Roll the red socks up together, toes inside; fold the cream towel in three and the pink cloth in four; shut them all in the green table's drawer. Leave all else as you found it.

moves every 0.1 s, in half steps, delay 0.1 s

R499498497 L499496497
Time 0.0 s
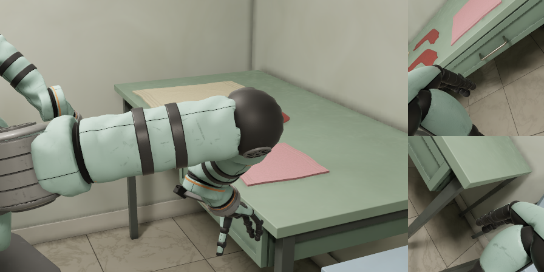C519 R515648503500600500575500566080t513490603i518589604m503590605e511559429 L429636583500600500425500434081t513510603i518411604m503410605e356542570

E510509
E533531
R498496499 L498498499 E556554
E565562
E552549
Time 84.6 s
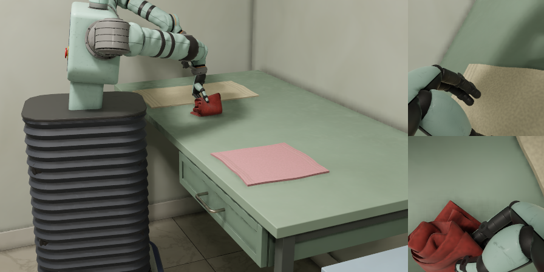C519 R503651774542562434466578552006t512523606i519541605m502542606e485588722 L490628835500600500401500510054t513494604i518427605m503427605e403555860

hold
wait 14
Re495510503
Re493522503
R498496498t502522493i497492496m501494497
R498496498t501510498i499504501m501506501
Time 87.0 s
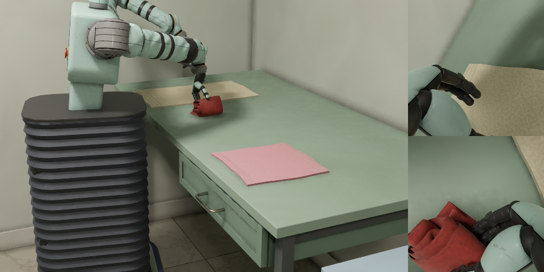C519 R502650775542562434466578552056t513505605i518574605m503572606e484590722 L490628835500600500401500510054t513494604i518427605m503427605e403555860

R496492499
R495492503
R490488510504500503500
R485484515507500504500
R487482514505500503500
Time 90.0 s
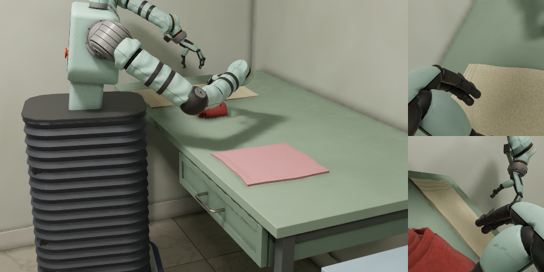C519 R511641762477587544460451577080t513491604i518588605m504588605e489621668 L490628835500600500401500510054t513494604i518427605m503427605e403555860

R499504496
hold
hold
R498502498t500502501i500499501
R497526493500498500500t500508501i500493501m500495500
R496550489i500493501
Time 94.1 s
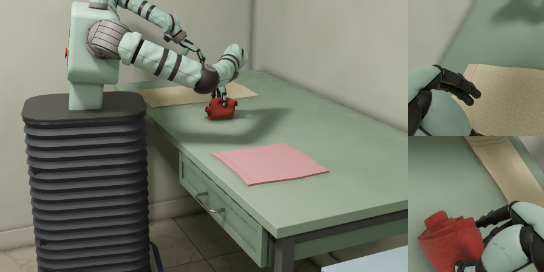C519 R516646757510598483450519584030t513521605i517587605m503541607e501600679 L490628835500600500401500510054t513494604i518427605m503427605e403555860

R479500524467498481500t500505499i500499501
R481504525467498479500t500509497i500495501m501494497
R481506525469498480500t500514496i500492502m501492496
R479508524469498480500t500515495i500492502
R479510524469498480500t500514496
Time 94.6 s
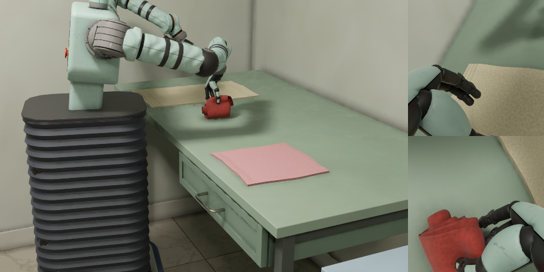C519 R512648763528585455455553572023t514525604i517581607m503542607e499592698 L490628835500600500401500510054t513494604i518427605m503427605e403555860

R481510525469498480500m501491495
R481510523471498480500
R482508519477498483500e462488566
R487506512484498489500e469484551
R493502505491500494500
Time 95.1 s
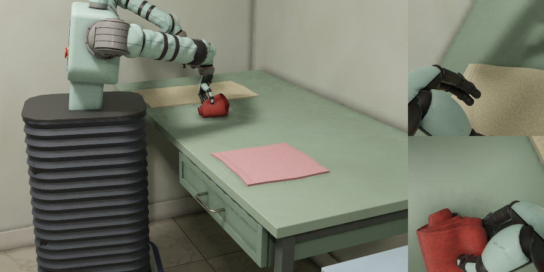C519 R508651769542564435465577554019t514527604i517577608m503542607e490588717 L490628835500600500401500510054t513494604i518427605m503427605e403555860

R496498499498500498500
hold
hold
R498496498
R498494500t499504499m501500499e496490507
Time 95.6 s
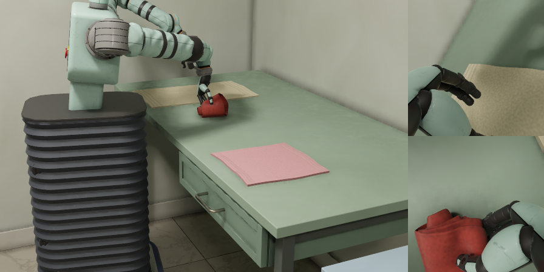C519 R507651769543562434466579552019t514527604i517577608m503542607e489588718 L490628835500600500401500511054t513494604i518427605m503427605e403555860

R496492499t498489501i500500499m500519500e498486508
R496490499t498477501i500501498m501532499e498488508
R496490499t498475500i500500498m501527498
R498492500
R496492501t500493499m500508498
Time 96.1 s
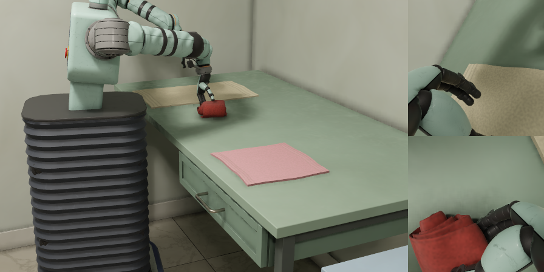C519 R507650770543562434466579552055t512506605i517576606m504571606e489585718 L490628835500600500401500510054t513494604i518427605m503427605e403555860

R493492503
R490488510502500500500
R487484516505500503500
R484480517507500506500
R487474516509500506500e499482506
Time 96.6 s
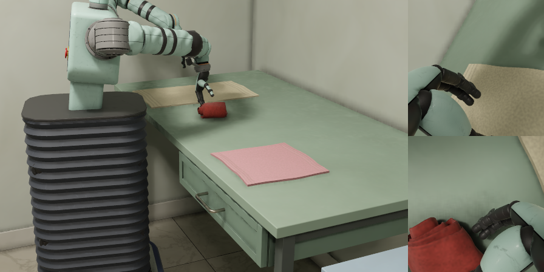C519 R505647773542564436465577554061t513502604i517576605m503577605e488583720 L490628835500600500401500510054t513494604i518427605m503427605e403555860

R489460514523500515500e524468480
R490446508538502524500e547470448
R495444493542508523500
R503450476539518518500
R510464459529534508500e543502411
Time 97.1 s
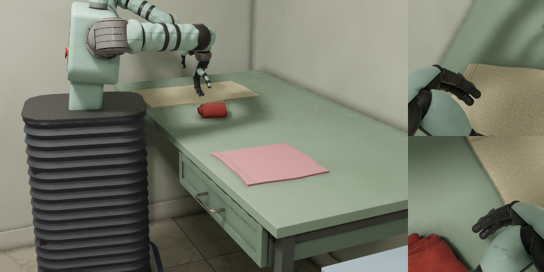C519 R502636776528585456458552574061t513502604i517576605m503577605e499577705 L490628835500600500401500511054t513494604i518427605m503427605e403555860

R515476446522548500500e536502411
R517484438519552498500e529496408
R519486435517552497500
R520486433517554497500
R518488432517554497500
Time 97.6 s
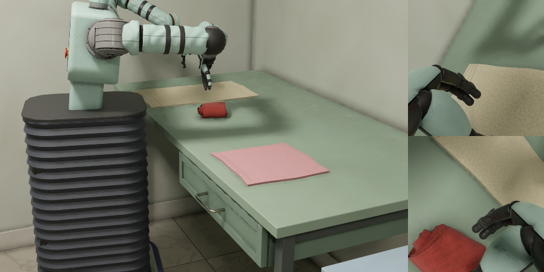C519 R507631761511593466497534594061t513502604i517576605m503577605e507575679 L490628835500600500401500511054t513494604i518427605m503427605e403555860

R518486432517554495500
R518486432517554495500
R518488432517552497500
R517488434517552497500
R517488434517554495500
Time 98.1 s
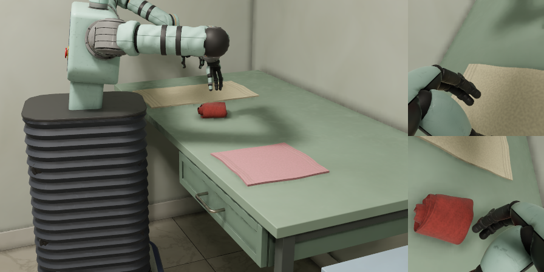C519 R512629743501598480546517587061t513502604i517576605m503577605e506572656 L490628835500600500401500511054t513494604i518427605m503427605e403555860

R518488432517554495500
R518486432517552495500
R517488436517550497500
R513490447513542497500
R508492463509530498500
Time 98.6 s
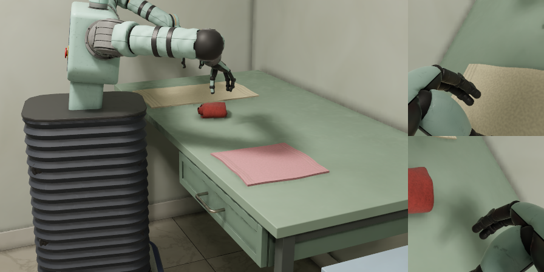C519 R517626726499600497583503556061t513502604i517576605m503577605e500571639 L490628835500600500401500511054t513494604i518427605m503427605e403555860

R504494480504516499500
hold
hold
hold
B499501504
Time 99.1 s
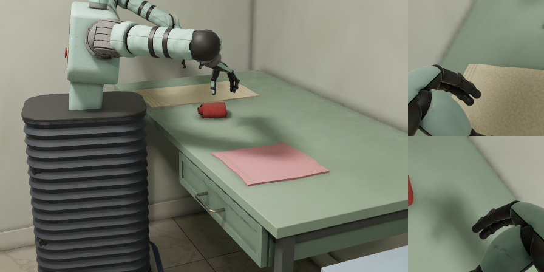C519 R518625723500600500588500548061t513502604i517576605m503577605e499570637 L490628835500600500401500510054t513494604i518427605m503427605e403555860

B497504516
B494508533
B491512548
B489515558
B488516564
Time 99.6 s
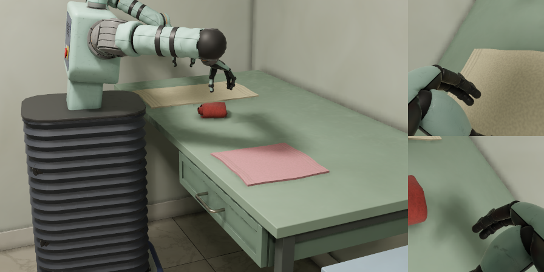C519 R514626739500600500582500557061t513502604i517576605m503577605e506570656 L474628847500600500400500499054t513494604i518427605m503427605e380554863

B488516564
R500498496 B489515559
B491512550
B494509536
B497505519
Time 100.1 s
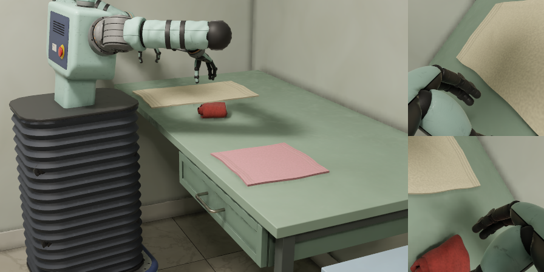C519 R500625769500600500568500574061t513502604i517576605m503577605e511570683 L437628866501600500403500477054t513494604i518427605m503427605e346555861

hold
hold
hold
hold
hold
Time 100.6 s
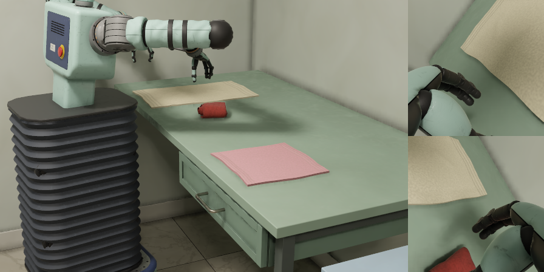C519 R499626772500600500566500575061t513502604i517576605m503577605e511570685 L435628867500600500403500476054t513494604i518427605m503427605e344555861

hold
hold
hold
R479508508500504500500 L498506487500502500500t500502500i500497500m500497500
R454518521501506498500 L496516479501504498500t500504500i500496500m500496500
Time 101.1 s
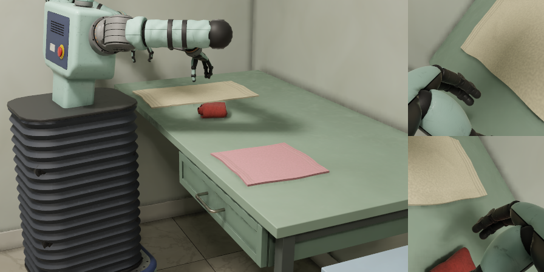C519 R498626772500600500567500575061t513502604i517576605m503577605e511571687 L435628867500600500403500476055t513494604i518427605m503427605e344555861

R432528534501508498500 L495524471501506498500
R419534540501512498500 L493530465501506498500
R414538544502512497500 L493532465499506497500
R414538544504512498500 L494532464499506497500
R415536542503512499500 L495532462501508498500
